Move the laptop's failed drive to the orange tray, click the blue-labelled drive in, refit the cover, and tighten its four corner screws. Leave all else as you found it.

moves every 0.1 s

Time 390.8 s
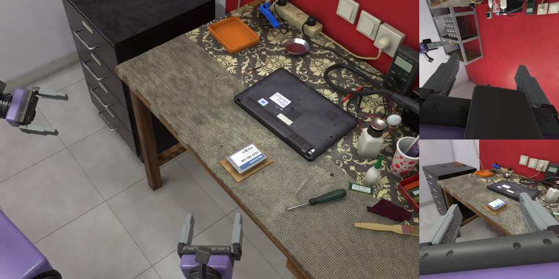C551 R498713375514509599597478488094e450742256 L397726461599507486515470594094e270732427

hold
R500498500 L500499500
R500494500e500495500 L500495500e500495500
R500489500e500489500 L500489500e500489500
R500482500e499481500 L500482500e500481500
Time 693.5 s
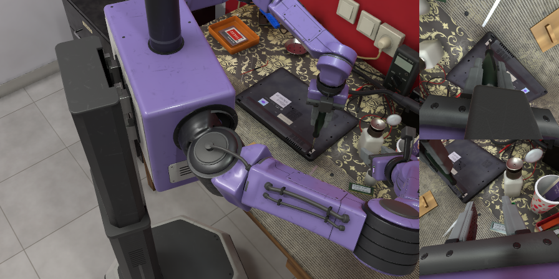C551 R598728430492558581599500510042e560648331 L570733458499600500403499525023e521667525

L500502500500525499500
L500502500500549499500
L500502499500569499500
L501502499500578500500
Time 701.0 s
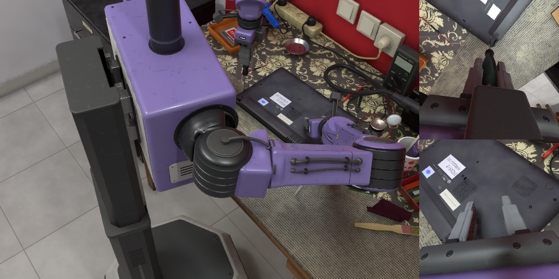C551 R575758483492564576599500510042e573668377 L523727515499600500461500408023e452663560

R519453454502500500500 L499500499
R525462441503500500500
R528466436e492478435
R529470433503499501500e487481435
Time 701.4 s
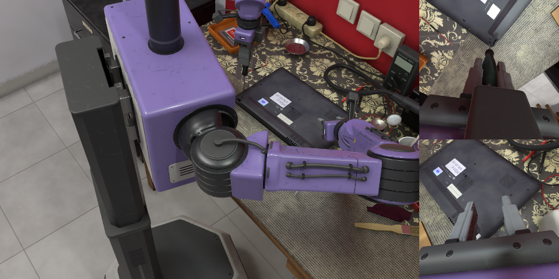C551 R582744468493562578600499510042e573657361 L523727515500600500461500408023e452663560

R529470433503499501500e483481439
R529471432503500501500e479484441
R529471432503500501500e476484445
R528471432503500501500
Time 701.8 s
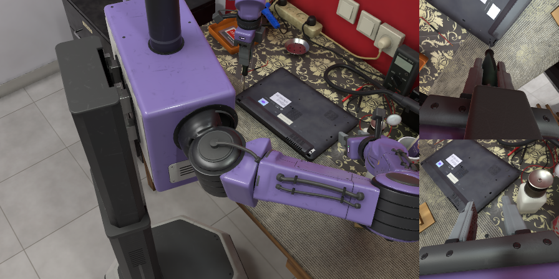C551 R591735447492560580600499510042e567651343 L523727515500600500461500408023e452663560

R527473435503499501500
R520480452
R512488472
R505495488
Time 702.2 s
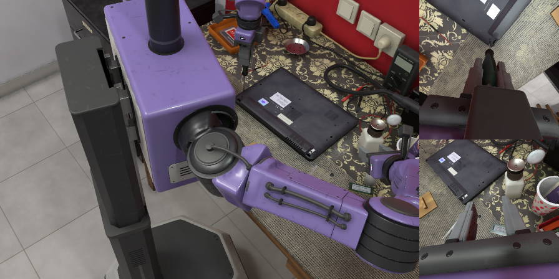C551 R597729431492558581599500510042e561648331 L523727515500600500461500408023e452663560

hold
R500500499500500500500
hold
hold
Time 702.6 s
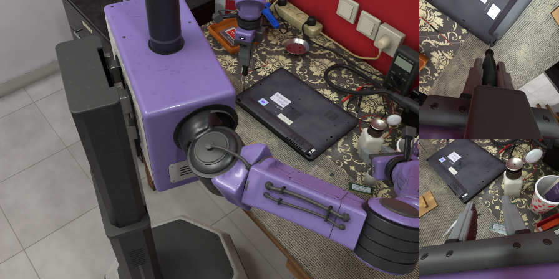C551 R598728430492558581599500510042e561648331 L523727515500600500461500408023e452663560

L498505500
L497511500
R500500500 L497514500
L498513500
